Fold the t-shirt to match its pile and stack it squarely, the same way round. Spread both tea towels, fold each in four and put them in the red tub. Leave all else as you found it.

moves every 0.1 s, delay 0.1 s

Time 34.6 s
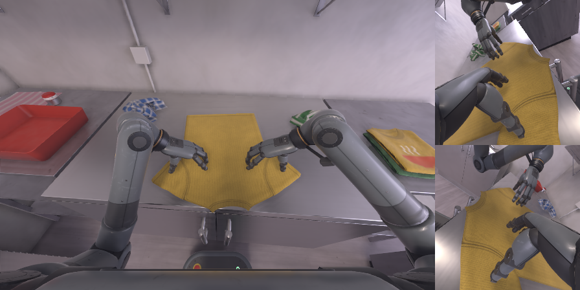C549 R545610321498600500401498514096t517487622i529606623m506607625r482607621e617595251 L478610319502600500402502481096t517513621i529394623m506393624r482393621e431622256 E500549

R500500500t500501500i500499500m500499499r500499500 Lt500498501i500501500m500501500r500502500
R500499506501500500500t500504501i500498501m500499500 L501500502
R501497512502499500500t500501500i500499500 L502498503t500497501i500501500m500502500e493498504
R501496516502499500500t500502501i500498501m500497500r500497500 L504497504i500502501m500503501r500502500e490496506
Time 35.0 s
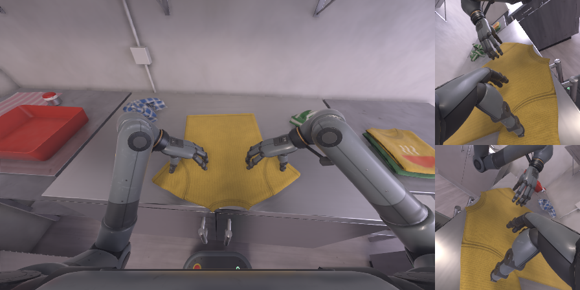C549 R545610322498600500401498514096t517489622i529605624m506606625r482606621e617595253 L478610319502600500402502481096t517512622i529395624m506394624r482395621e431622256 E500549

R500495519502499500500t500502501i500497501m500496500r500496500 L504498505t500497501i500504501m500502500e490495507
R501495521503498500500 L505498505m500503500r500503500e492495507
R501495522504498500500t500505501i500497501m500499500r500499500 L507497505t500496501m500501500r500501500e493495508
R501496523504498500500t500502501r500497500 L510497505i500501500r500504500e494495509
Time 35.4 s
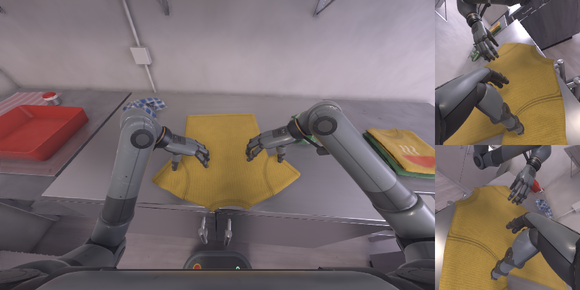C549 R546608330498600504401498512095t517491623i529602625m506602625r482602621e615594259 L480609321502600500402502481094t517509623i529399625m506397624r482397621e427620259 E500549

R501496524504498500500t500510502i500495501m500497500r501494500 L511497505t500491502i500504501m500502500r501506500e494495510
R501496525504498501500t499503500i500498500r500497500 L512497505t499497500i500504500m500504500r500503500e492493510
R501496526504498501500t499504500i500498499m500496500r500495500 L513497505t499497500i500505500m500505500r500505500e489491511
R501496527505498500500i500499499m500495500r500496500 L515498504m500505500r500504500e488490512
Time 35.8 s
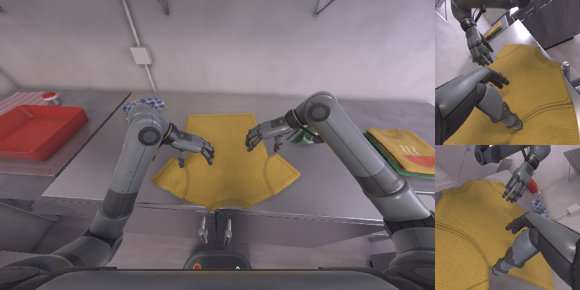C549 R546606341497600509400496509084t517498625i528597626m506600625r483598621e613593267 L484608324502600500402502481084t517502625i528403625m506399625r483402621e424617264 E500549

R500497528505498500500t500502499i500496499r500495500 L518499504t500499499i500504500m500505500r500505500e489489514
R500497528505498500500i500496500m500495500r500495500 L523499503500502499500t500498499i500504500m500505500r500504500e498492515
R501498529505497500500t500503500i500495500m500495500r500495500 L528499503500503499500t500497500i500504500m500505500r500504500e509496515
R501499529506497501500t500505500i500495500m500495500r500495500 L533499502500502500500t500496500i500504500m500505500r500504500e516497516
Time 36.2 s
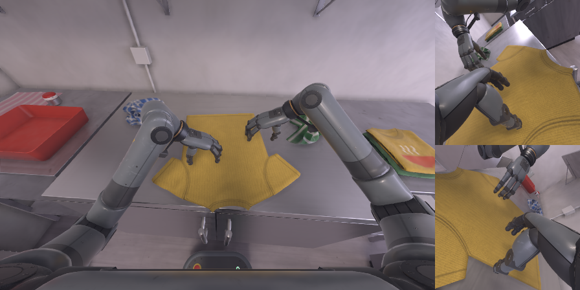C549 R546604353497599516400496505078t517500624i528594625m506595625r483593621e609591275 L493607325502600500402502482078t517501624i528408625m506405625r483407621e420612270 E500549

R501499528506497501500t500505500i499494500m500494500r500495500 L538499502501502500500t500495500i500502500m500501500r500505500e520497517
R500499527506498500500m500495500r500495500 L542499502501503499500t501485500i500507500m500503500
R500499528506498500500t500505500i500495500m500494500r500495500 L545499501500503499500t500498500i500503500m500504500r500503500
R500500527505497500500i500495500m500495500r500495500 L546499501500503500500t500497500i500504500m500505500r500503500
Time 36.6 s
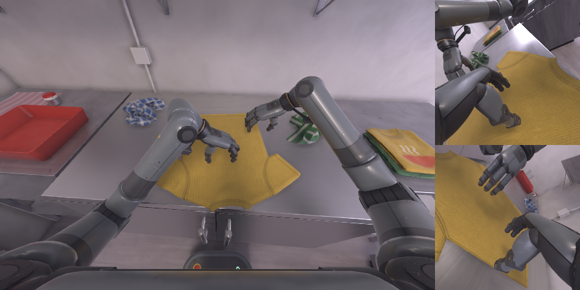C549 R546604366495597524400495500066t517505624i527588625m506588625r484586621e605589282 L509607326502600500401502486067t517494624i527412625m506409625r484412621e429611278 E500549

R500500526505497500500t500504500i500495500m500495500r500495500 L547499500501503500500t499500500i500503500m500505500r500504500
R500500526505498500500t500504500i500495500m500495500r500495500 L547499500501502499500t500497500i500504500m500505500r500504500
R500500525503499500500t500504500i500495500m500495500 L546499499501502499500t500496500i500502500m500501500r500505500e520484520
R499501524502499500500t500504500 L543499499500503499500t501485498i499508499m500504499e512477524
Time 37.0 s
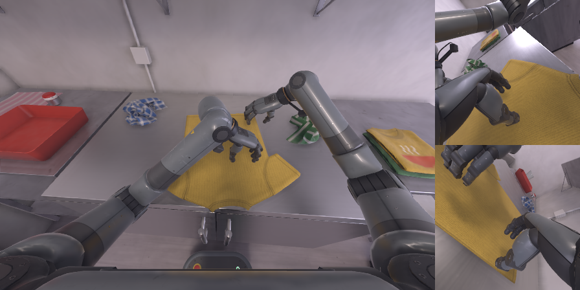C549 R546604378494595530400494496056t517510624i527582625m506582625r484580621e599586289 L529606326502600500400502491057t517490624i527417625m506415625r484416621e441607287 E500549

R499503523t500501500i500499500m500499500 L539499500500503499500t500498500i500503500m500504500r500503500e510474524
R499505522t500507499i500496499m500497499 L534500500t500499500i500503500m500505500r500502500e508474522
R499505521t500501500i500499500m500499500 L530500499501501499500e510478517
R499505520t500502500i500499500 L527501499e511483512
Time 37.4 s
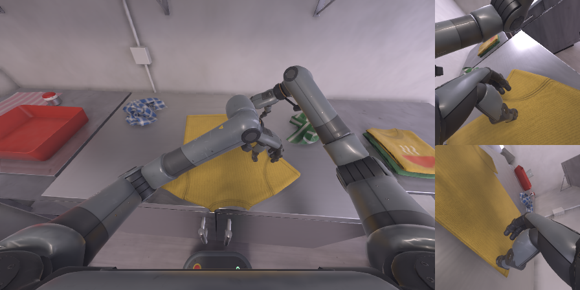C549 R546605389493595531400494495049t517514624i526578625m506578625r485579621e593583295 L547606326501600500400501494047t517484624i526421625m506420624r484420621e446596297 E500549

R499506518t500499500i500502500m500501500 L524502498e510484510
R498508517i500501500 L521505499e508485509
R499508516 L520506499e508484509
R499507515 L519507499e507484508
